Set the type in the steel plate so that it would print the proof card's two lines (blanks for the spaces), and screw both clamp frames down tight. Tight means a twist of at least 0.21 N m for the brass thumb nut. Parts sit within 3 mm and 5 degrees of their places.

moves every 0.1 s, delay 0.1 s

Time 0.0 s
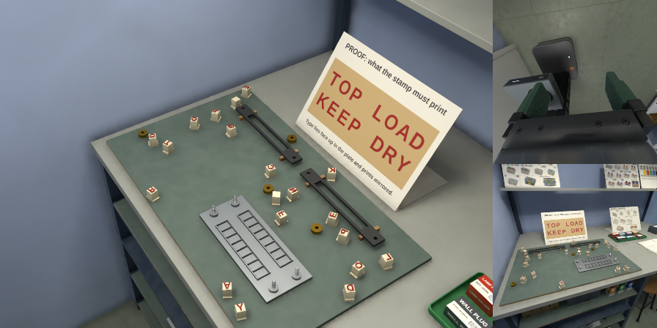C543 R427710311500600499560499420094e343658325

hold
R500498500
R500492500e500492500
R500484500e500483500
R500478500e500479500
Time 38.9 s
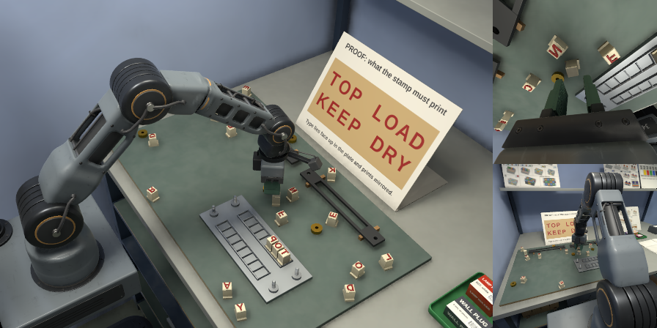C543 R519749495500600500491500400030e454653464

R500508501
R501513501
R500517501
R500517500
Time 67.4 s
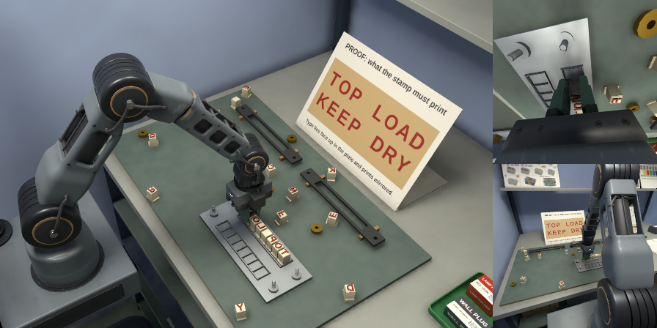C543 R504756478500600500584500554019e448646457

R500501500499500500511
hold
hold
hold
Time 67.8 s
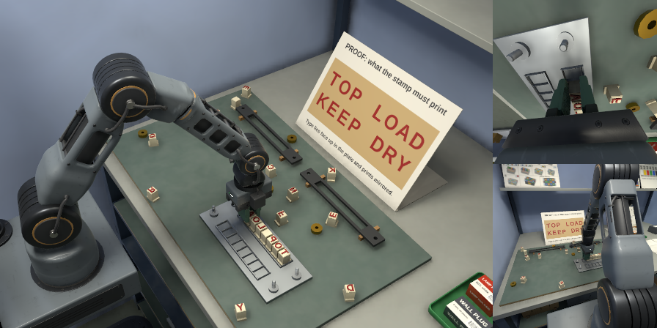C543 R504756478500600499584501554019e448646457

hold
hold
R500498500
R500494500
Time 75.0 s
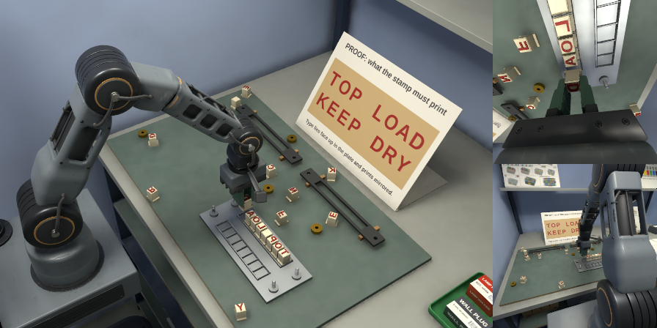C543 R501748483500600500416500446019e442642457

R500516500
R500514500
R500510500
R500507500
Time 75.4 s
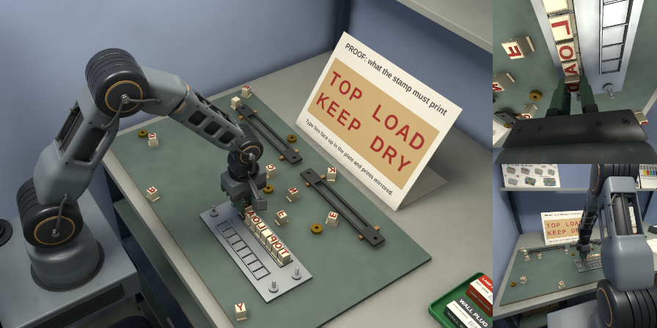C543 R501755483500600500416500446019e446645459

R500505499
R500505499499501500500
R501503499
R501502499500500500500
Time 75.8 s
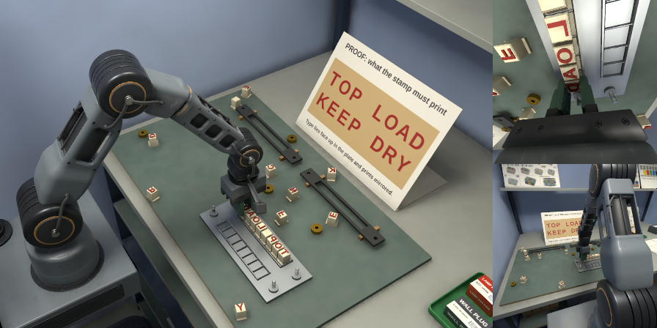C543 R501756484500600499416500446019e446645459

hold
hold
R501502499500500500511
hold
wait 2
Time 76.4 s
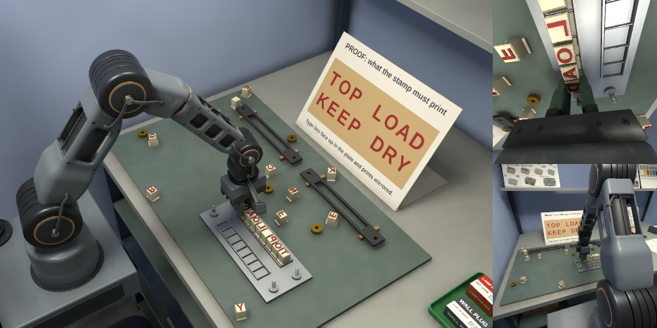C543 R501756484500600500416500446019e446645459

hold
hold
R499499501
R500494501
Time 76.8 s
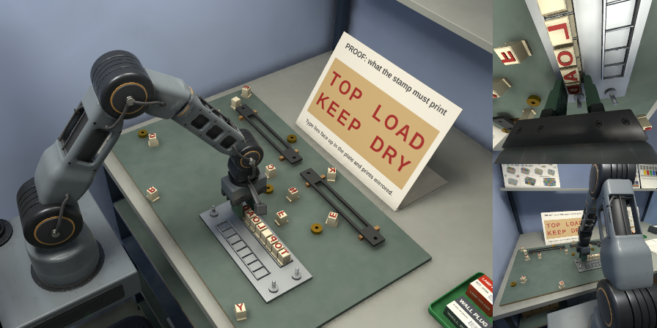C543 R501757483500600500416500446030e447646459

R500487502500498500500
R502476507501490500500
R504468515501481501517
R507474525502469501500
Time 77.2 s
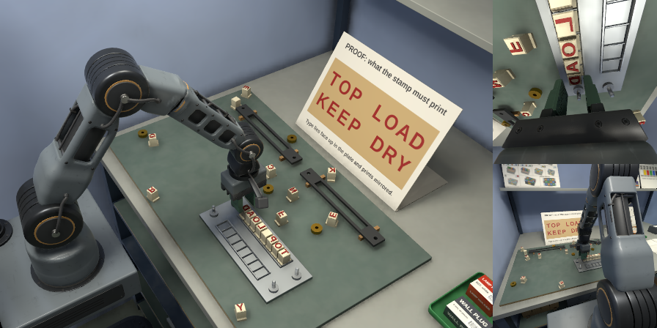C543 R502749486500600500422500438030e443643459

R509486533504459501500
R510495537505454501500
R510499538505451500500
R510500539506450499500
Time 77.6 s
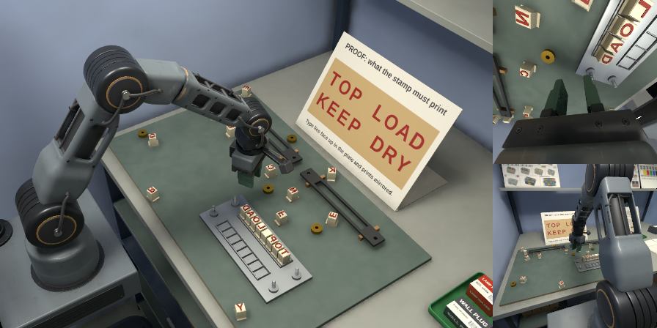C543 R506743500497600505474504403032e446647464

R511500539506451498500
R511500538507451497500
R511500538507451497500
R511499538507451496500
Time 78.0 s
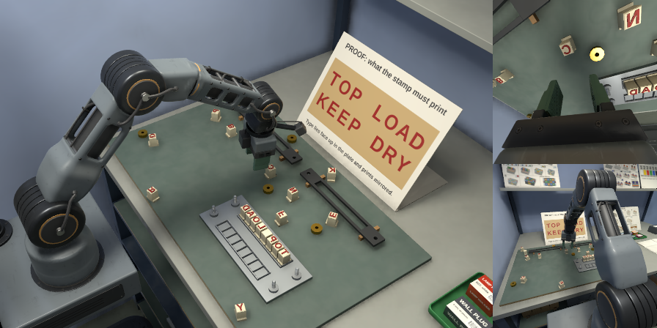C543 R511743517493599510548512413047e451655472

R510499539508451495500
R510500539509451495500
R511500538509452495500
R511500538509452493500
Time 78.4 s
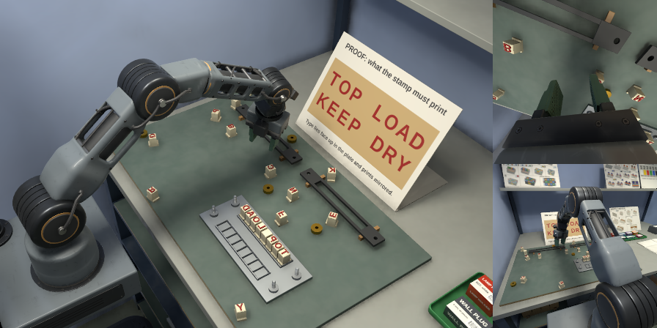C543 R515743535490598516595514471047e457667480

R511499538510453493500
R510499535509458493500
R509500529508465494500
R506499519506477495500
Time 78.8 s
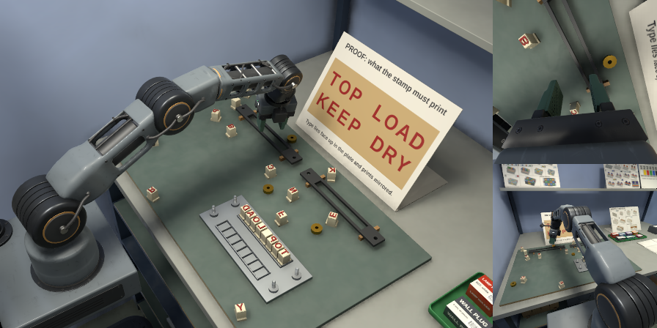C543 R520743550487597520592505538047e462685488

R503500510503488497500
R501499504501495499500
hold
hold
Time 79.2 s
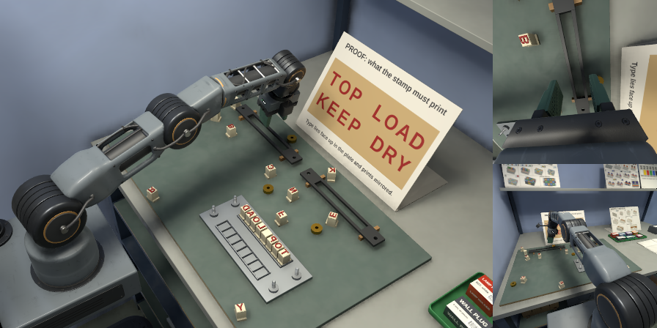C543 R521743554486597521584500554047e462692489

hold
R501502500
R501506500
R500514500500499500500
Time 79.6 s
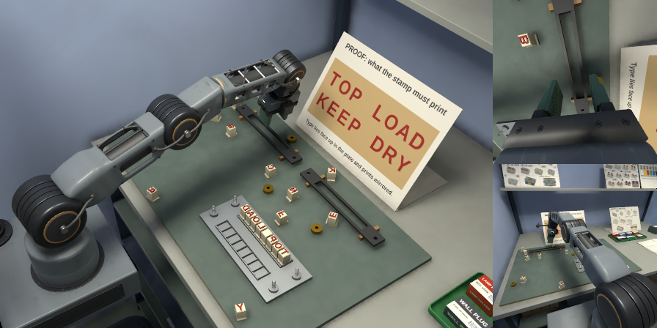C543 R521744554486597522585500553047e463692489

R500522500
R500527500
R500528500
R500522500
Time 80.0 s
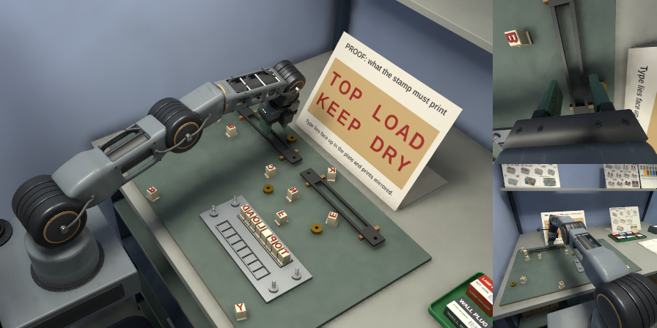C543 R521754554486597521584500554047e463696490

R501514501
R500507500
R500502500
hold
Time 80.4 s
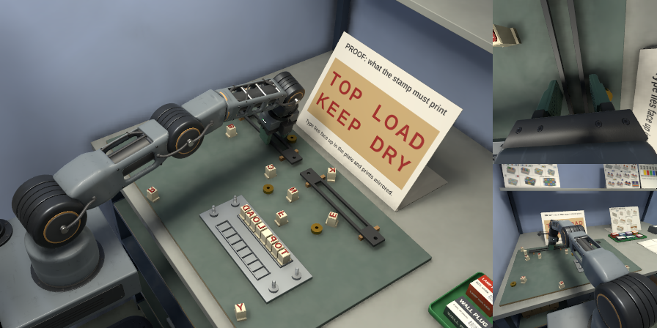C543 R521759554486597521584500554047e463698490

R500500500500500500460
R500500500500500500460
R500500500500500500460
hold
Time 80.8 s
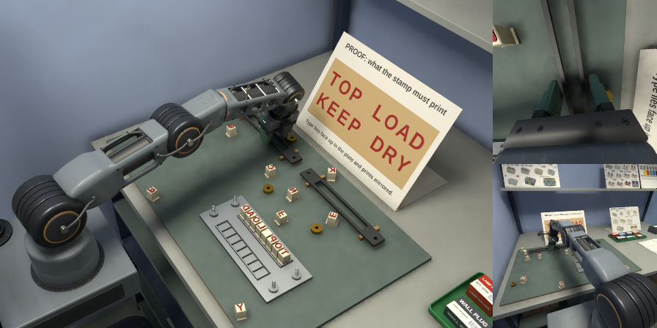C543 R521759554486597521584500554043e463698490

R500500500500500500460
R500500500501500500464
hold
R500500500500500500500
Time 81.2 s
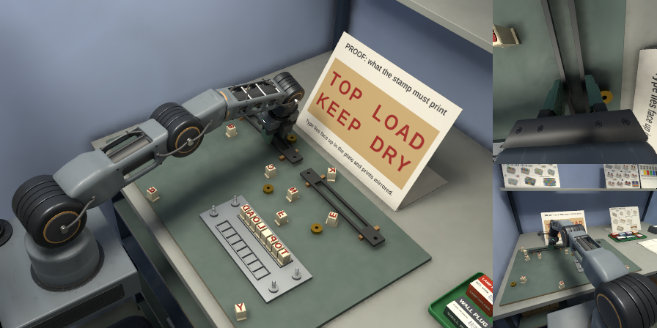C543 R521759554486597522584500554035e463697490

hold
R500500500
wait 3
R500500499
R500499498
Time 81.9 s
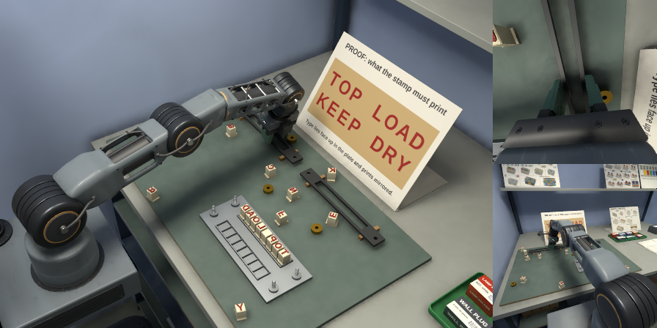C543 R521759554486597522584500554035e463697490

R501498494
R501497491
R501498490
R500500491
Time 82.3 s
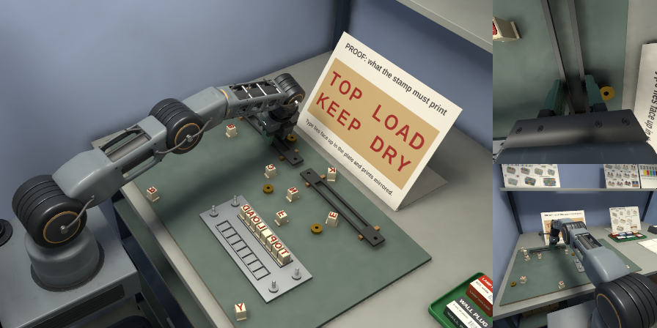C543 R521759552486597522584500554035e463692488

R501501494
R501501497
hold
R500501500
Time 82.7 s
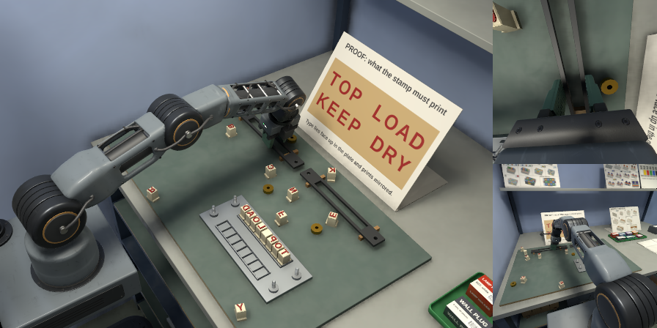C543 R522759549486597522584500554035e464690488

hold
hold
R500500500500500500512
hold
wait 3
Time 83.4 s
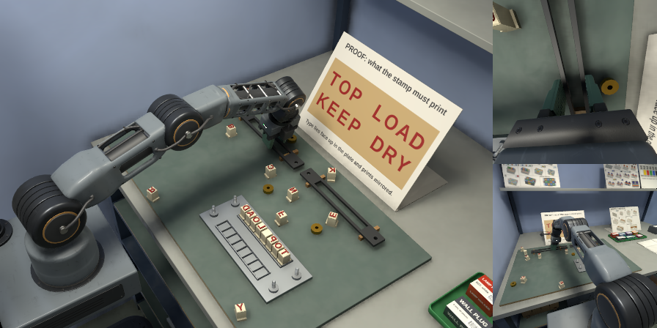C543 R522759549486597522584500554038e464690488

hold
R500499500
R499494501500499499500
R498487503501497498483
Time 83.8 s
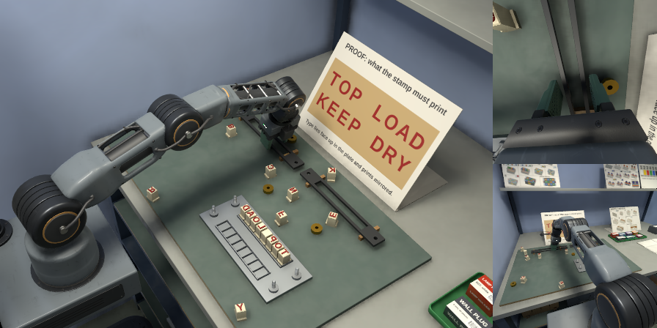C543 R522759549486597522584500554047e463690488

R493478511502488494500
R487474521503478488500
R480481533504466482500
R476492540503458478500
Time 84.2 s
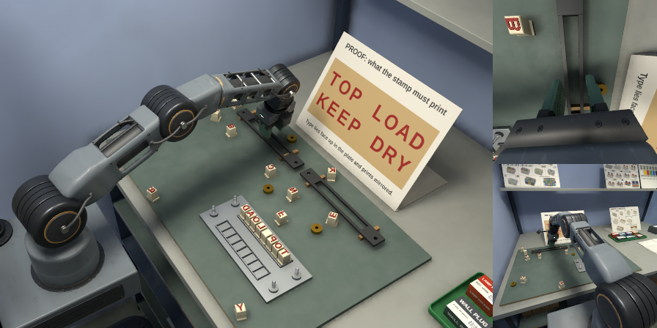C543 R518750556494597523567487573030e458682491

R474499544501454475500
R474499544500453474500
R474500544497454474500
R474501543495455474500
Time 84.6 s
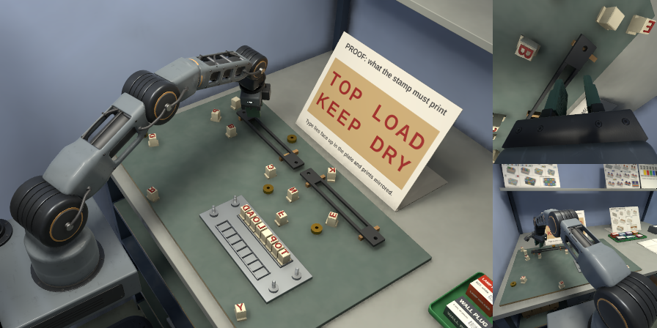C543 R506748576514596525495475597030e447681499

R476502540493460476500
R480501533493466480500
R486502521495478487500
R493501510497489493500
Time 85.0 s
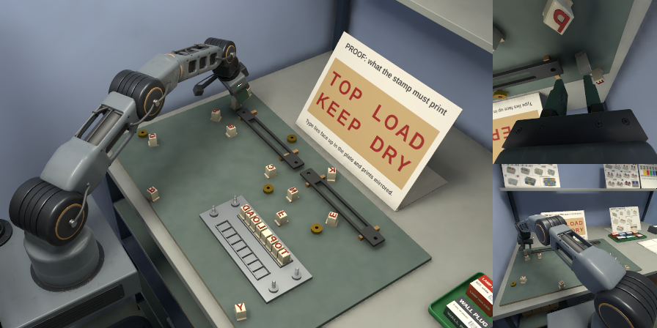C543 R496749592529591528438496578030e440687506

R498500504499496497500
hold
hold
hold
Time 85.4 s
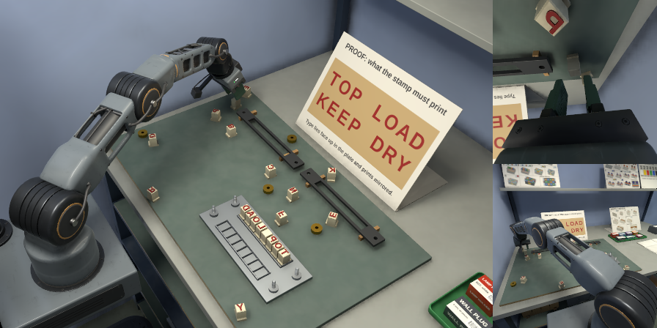C543 R496749594532591528433500575030e440687507

R500501500
R500503501
R500508501
R500513501
R500516501
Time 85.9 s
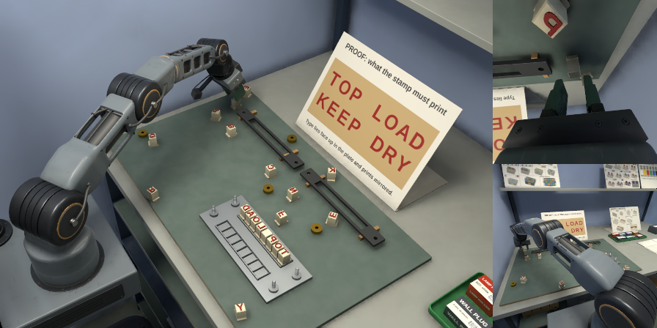C543 R496752594532591528433500575030e440690507

R500517501
R500513500
R500509500
hold
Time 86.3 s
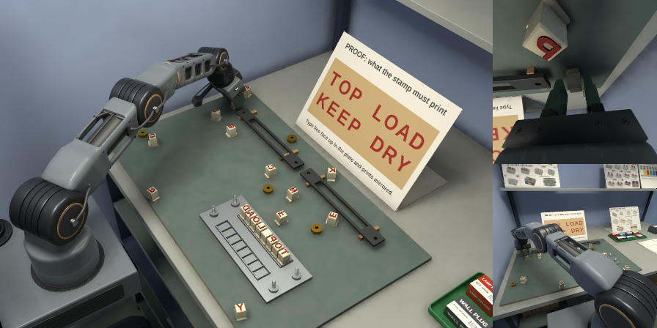C543 R495758595532591528433500575030e440693508

hold
R500499500500500500470
R500500499
R500501500
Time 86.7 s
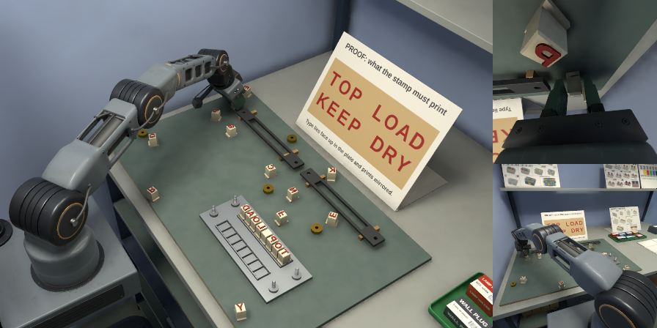C543 R495759595532591528433500575030e440693508

hold
hold
hold
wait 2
R500495499
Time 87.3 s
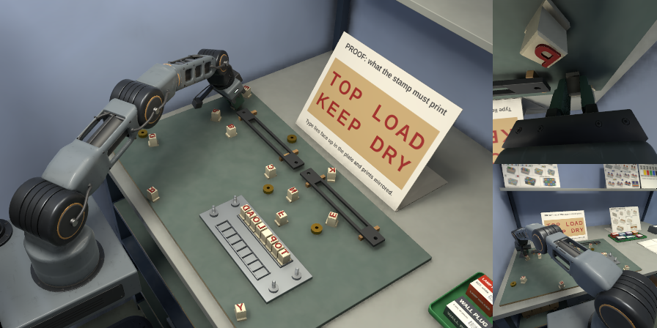C543 R495759595532591528433500575019e440694508

R500488496501502501500
R501476486502508505500
R501469474502516509500
R502474457503527514500
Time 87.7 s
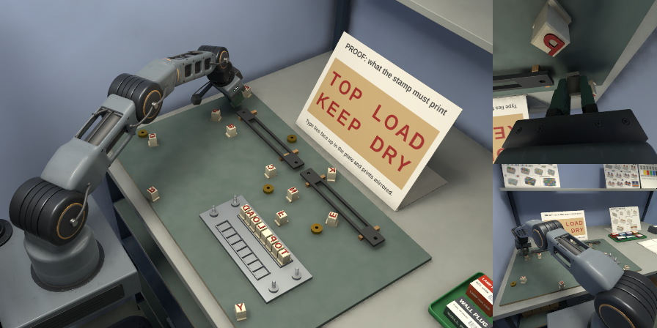C543 R496752591530591527440495580019e440681504

R502486443503537518500
R502495435502542519500
R501500433500544519500
R501501432498545518500
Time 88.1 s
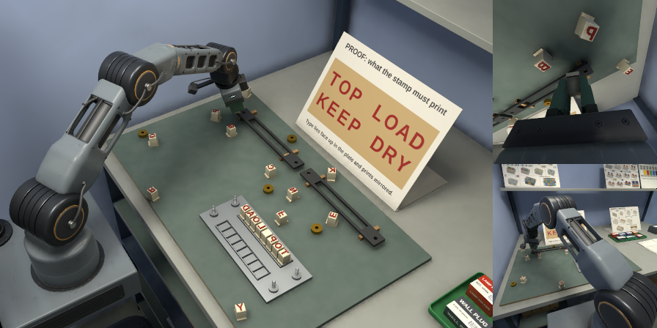C543 R496746566518597519495482598019e442662491

R502501432497546517500
R501501432496547515500
R501501432494547514500
R501501432492547513500
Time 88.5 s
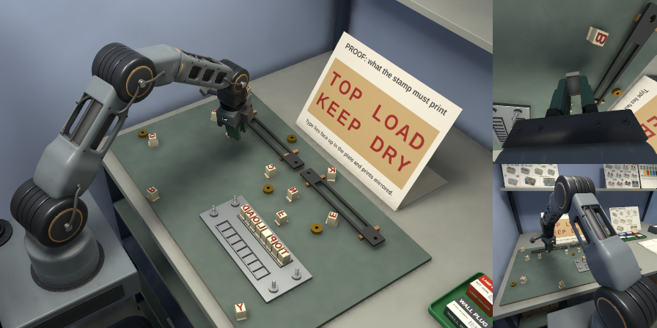C543 R497746536504600508563492577019e443652478

R502501432490546511500
R502501432488546510500
R502500432487546509500
R502500433485546507500
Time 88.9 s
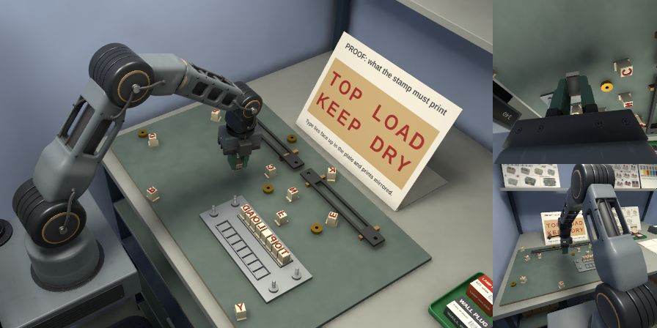C543 R497746506488599496598512517019e445648467

R502500433483546506500
R502500433482545504500
R502500434480544503500
R502500441481538502500
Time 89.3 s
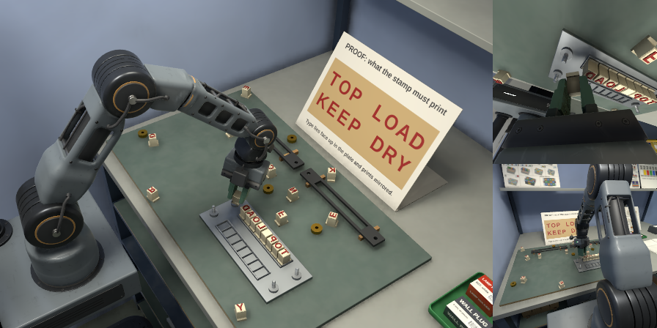C543 R498746476474595485584514447019e448646457

R503500452483531501500
R502500468488520501500
R501500484494510500500
R501500494497504500500
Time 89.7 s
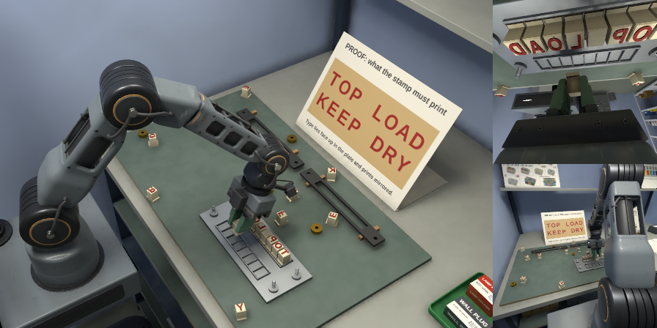C543 R498746458465591478556501417019e451647453

hold
hold
hold
hold
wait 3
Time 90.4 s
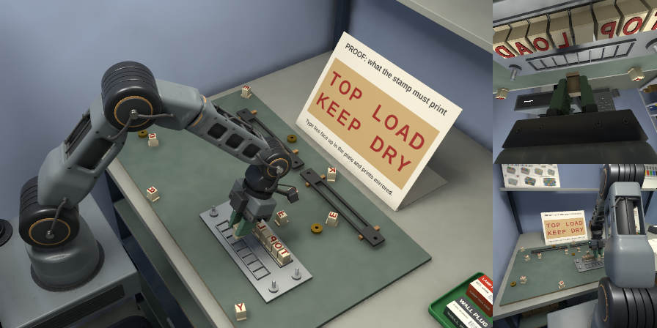C543 R498746458465591477554500416019e451647453

hold
R500502500
R500506500
R500512500
R500516500
R499516500
